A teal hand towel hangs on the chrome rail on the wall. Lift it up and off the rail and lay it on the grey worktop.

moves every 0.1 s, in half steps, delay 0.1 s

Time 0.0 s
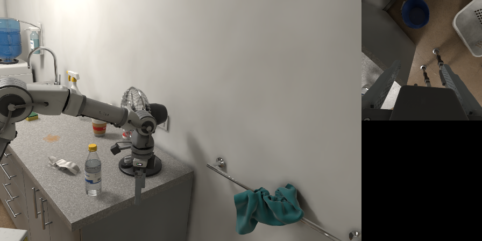C522 R480651454500600500496500400080e407564416

hold
R514496501502498496500
R535492504502494490500
R565486508504490480500
R588484511506486474500
R604482514507484468500
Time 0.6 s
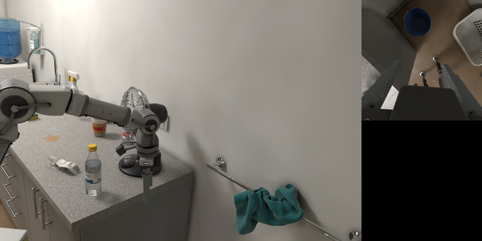C522 R489649455509600502501502400080e409564417

R610486514507484465500
R610492514507482465500
R610496514508482467500
R611502516510482465500
R609506517509482464500
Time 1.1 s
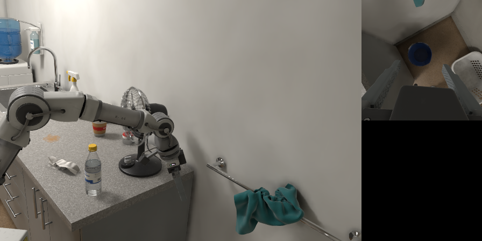C522 R516646459535593512518506402080e416568418

R611510516509482464500
R609512517509482464500
R611512516509484464500
R608512516510484465500
R606512517508482467500
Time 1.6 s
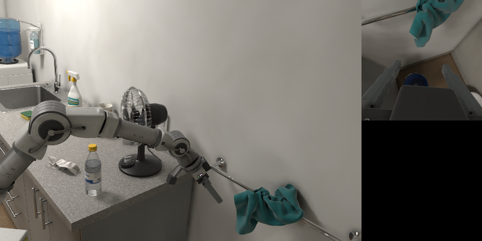C522 R544649463559577525534505406080e429576417

R602512515508482467500
R587508515507486471500
R566506509506490476500
R541502507504494486500
hold
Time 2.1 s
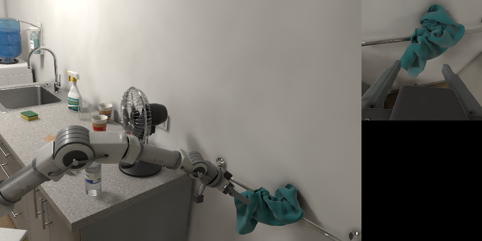C522 R566651466571560537546500411080e444589412

R504500502
R498500501502500499500
hold
hold
R513508510502498496500
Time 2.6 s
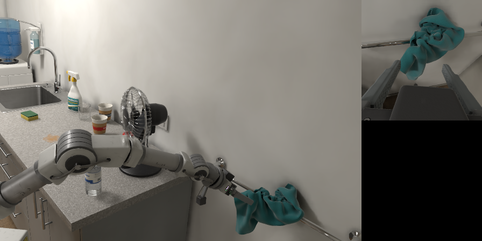C522 R567652466572559538546500411080e445591411

R527518522503498492500
R541530536507496489500
R548532543508496485500
R548532538507496486500
R541528533505498490500
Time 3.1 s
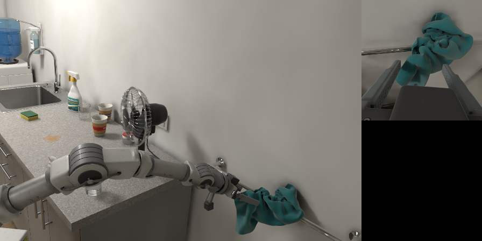C522 R576658474575551542549500413080e451601413

R536520524503500495500
R532520522502500496500
R528518518
R526516515502500499460
R518512511500500500460
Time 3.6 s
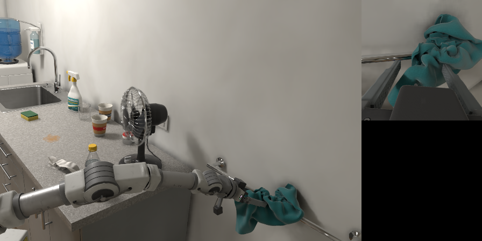C522 R584663479577547543549500413080e458616418

R509506508500500500460
R504500502502500499490
R502500499502500499490
R500500500500500500490
R500498500500500500490
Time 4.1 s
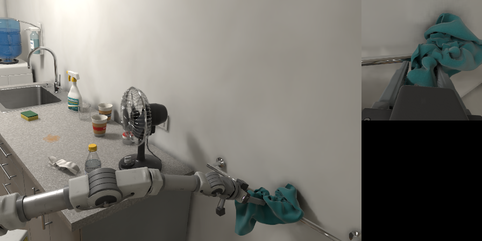C522 R586664481577547544550500413041e459622420

R500500500500500500490
R500502500500500500490
R500500500500500500490
R500500500500500500490
R500500500500500500490
